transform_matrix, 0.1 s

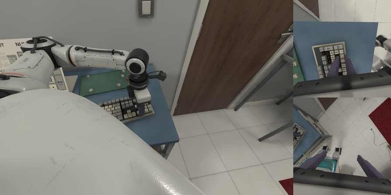R 314 -200 1265, 0 0 -100, 0 -100 0, 128. L 345 279 889, 0 1 -100, -51 -86 0, 22. Base. Head 41 49. Camera 129 52 1338, 50 44 -75, 66 -75 0
right matrix: 1.000 0.000 0.000 0.314 0.000 -1.000 0.000 -0.200 0.000 0.000 -1.000 1.265; gripper: 0.128
left matrix: 0.861 -0.508 -0.002 0.345 -0.508 -0.861 0.007 0.279 -0.005 -0.004 -1.000 0.889; gripper: 0.022
base: 0.000 0.000 0.000
head: 0.720 0.849

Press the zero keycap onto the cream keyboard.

left matrix: 0.861 -0.508 -0.002 0.345 -0.508 -0.861 0.006 0.279 -0.005 -0.005 -1.000 0.898; gripper: 0.006
